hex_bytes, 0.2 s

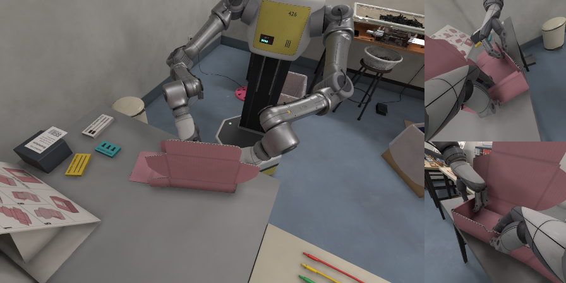R -4 641 547, 41 91 -1, 5 -4 -100, 0, tips 18 49 133, 24 63 134, 6 62 135, -12 60 131. L 123 649 449, -1 100 0, 100 1 -5, 7, tips 17 -41 131, 24 -64 133, 7 -65 133, -11 -66 130. Base. Camera 1484, 5 74 67, 100 -6 0

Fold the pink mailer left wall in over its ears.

800800800800800800FFF80080B7F480080080080080080080A7E37F27FA7F88046588077EFFFF8008008007FF80C806800800800800800800800800800
